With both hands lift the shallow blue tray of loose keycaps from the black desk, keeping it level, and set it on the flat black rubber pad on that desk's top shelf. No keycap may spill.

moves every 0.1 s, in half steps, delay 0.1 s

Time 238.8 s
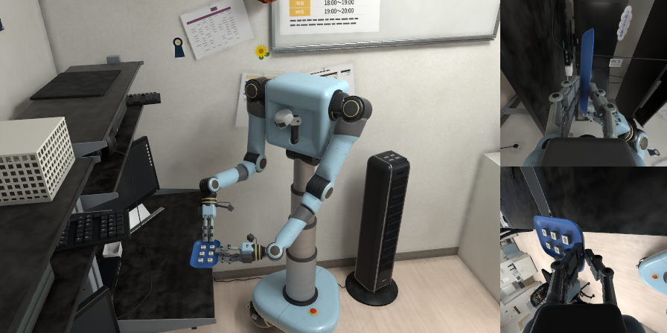C528 R449765595498577436502564577003e499724694 L459765575400500503500400500014e565716615

R500462502e500458502 L502460502e500458498
R500460500e500458500 L502458500e500458498
R500460500e500458500 L500458500e500458498
R500458500e500460500 L500458500e500458500
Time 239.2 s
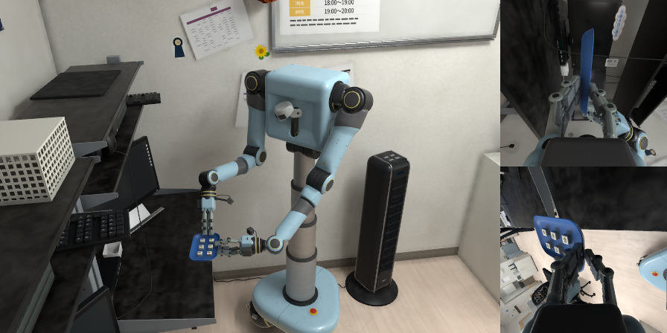C528 R449755595498577436502564577003e499716694 L459755575400500502500400500014e565707615

R500458502e500460500 L502456502e500460500
R500458502e500458500 L502456500e500458500
R500458502e500458500 L502456500e500458500
R500460500e500458500 L500458500e500458498
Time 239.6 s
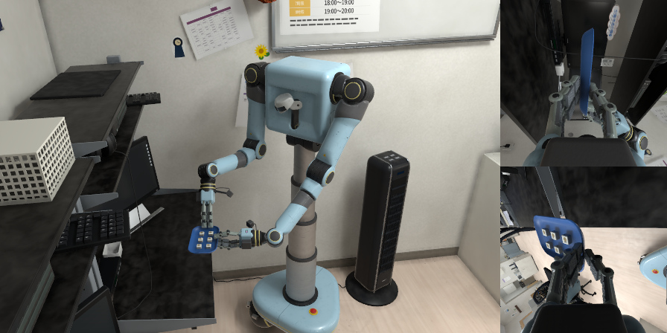C528 R449747595498577436502564577003e499707694 L459747575400500503500400500014e565698615

R500462500e500460500 L500460500e500458498
R500462500e500460500 L502460500e500460498
R500460500e500460500 L502458500e500460498
R500462502e500460502 L502460500e497456496
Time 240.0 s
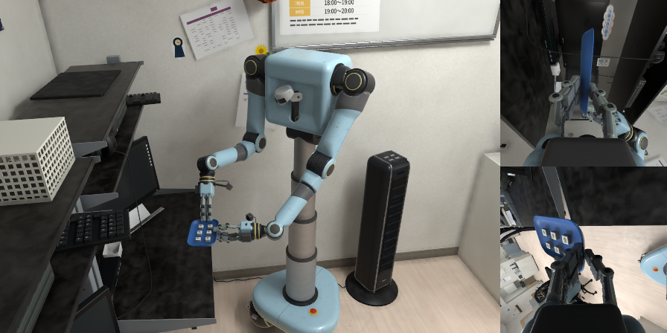C528 R449738595498577436502564577003e499698694 L459738575400500503500400500014e564689615

R500470502e500460502 L502468502e492450487
R500478502e500468502 L502476500e492458485
R500486500e500482500 L500484500e495476491
hold
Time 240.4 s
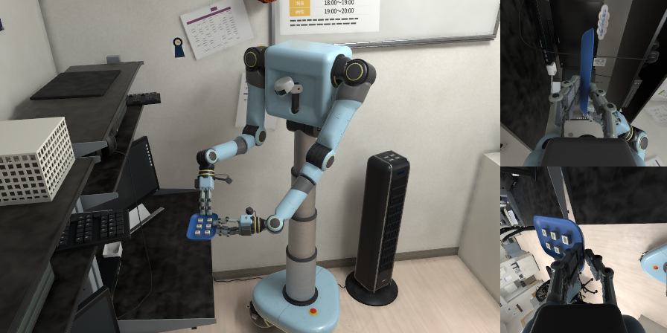C528 R449732595498577436502564577003e499690694 L459732575400500502500400500014e563680613

hold
R497486496500502500500 L495484495
R493470491500504500500 L490468489502504502500
R483454484500506500500 L481452483502506502500
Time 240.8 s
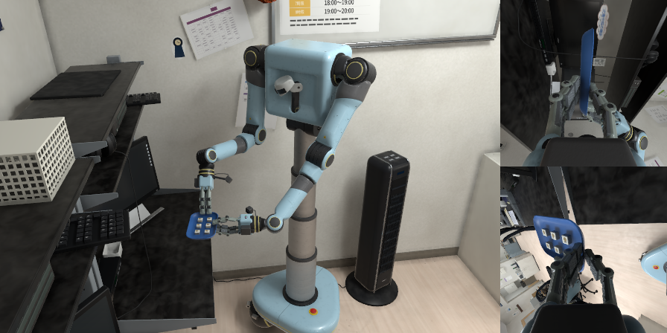C528 R449731595498577436502564577003e499689694 L459730575400500503500400500014e563679613

R477440479500506500500 L470438476500506502500
R466426477500508500500 L462424473500508502500
R462418475500508500500 L457416472502508502500
R462410477500506500500 L455410472502506502500
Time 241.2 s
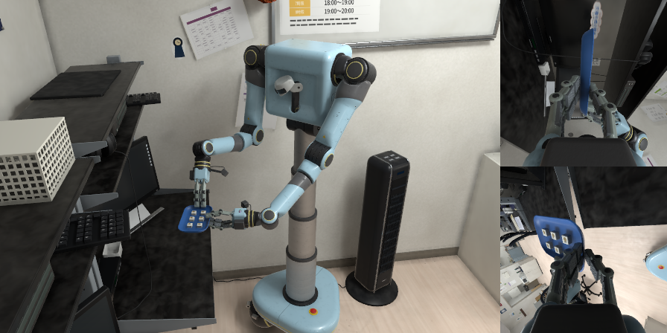C528 R445720591495577436506564577003e496687688 L454720571400500507500400500014e561678612

R464410477500506500500 L458408474502506502500
R466408479500506500500 L462404475
R471406480 L464402477500504502500
R473404482500502500500 L468402478
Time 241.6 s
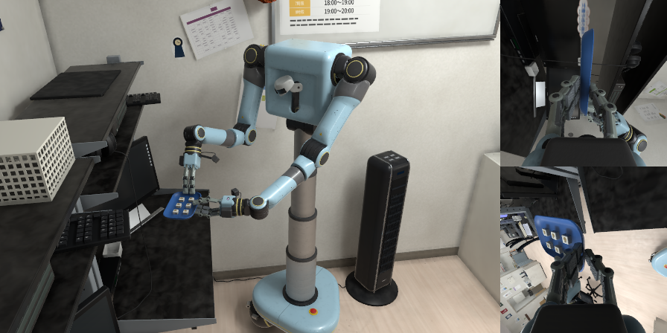C528 R436698585491577437510564576003e487683679 L443698565401500512500400499014e557674609

R477404481500502500500 L472400478500502502500
R481402483500502498500 L477400479500502502500
R483402484 L479398479500502502500
R484400486500500500500 L479398481
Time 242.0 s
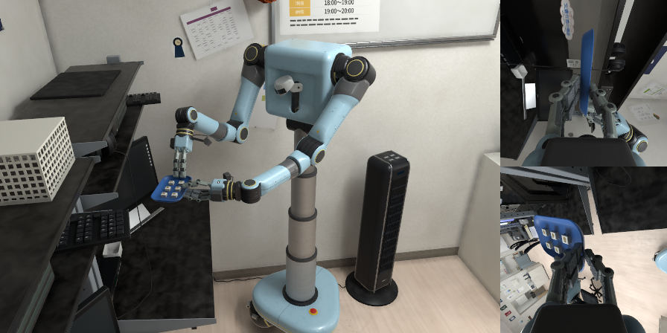C528 R430678581490577437512564576003e478675670 L437678560401500515499400500014e552670606

R486400486500500500500 L481398483
R488400488 L483398482502500502500
R488400488 L483396482
R486400488 L483396484500500502500
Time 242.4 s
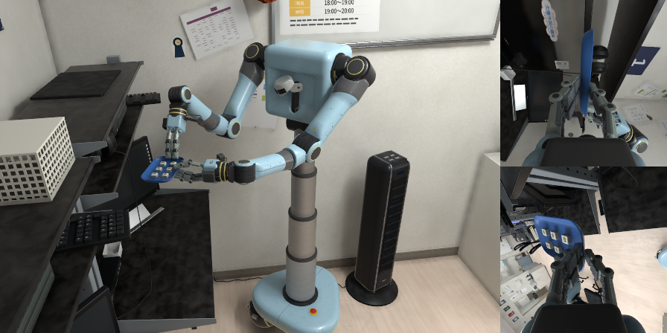C528 R427656578489577437513564576003e470664660 L433657557401501516499400499014e548664602

R484400490 L481398485
R481400493498498500500 L478398487
R479400493 L476398487500498502500
R473402496498496500500 L470400490500496502500
